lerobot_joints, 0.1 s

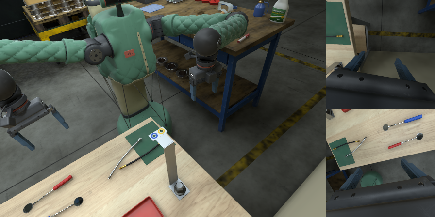R joints 1 112 9 105 118 -79 20, 641 -602 204, 20 14 -97, -4 -99 -15, 110. L joints 100 20 -80 86 98 -102 57, 807 -53 175, 2 -1 -100, 19 98 -1, 85. Torso joints 466. Camera 1215 -494 671, -62 37 -69, 59 80 -10
{"right_j1.pos": 0.5, "right_j2.pos": 111.9, "right_j3.pos": 9.0, "right_j4.pos": 105.1, "right_j5.pos": 117.7, "right_j6.pos": -79.3, "right_j7.pos": 20.3, "right_grip.pos": 100, "left_j1.pos": 100.4, "left_j2.pos": 19.7, "left_j3.pos": -80.2, "left_j4.pos": 86.2, "left_j5.pos": 98.0, "left_j6.pos": -102.4, "left_j7.pos": 57.2, "left_grip.pos": 77, "t1.pos": 465.5}

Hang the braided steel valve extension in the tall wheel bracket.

{"right_j1.pos": -0.6, "right_j2.pos": 110.3, "right_j3.pos": 12.3, "right_j4.pos": 104.4, "right_j5.pos": 119.1, "right_j6.pos": -73.2, "right_j7.pos": 22.4, "right_grip.pos": 100, "left_j1.pos": 100.2, "left_j2.pos": 16.4, "left_j3.pos": -80.5, "left_j4.pos": 87.2, "left_j5.pos": 97.8, "left_j6.pos": -100.1, "left_j7.pos": 54.3, "left_grip.pos": 72, "t1.pos": 465.8}
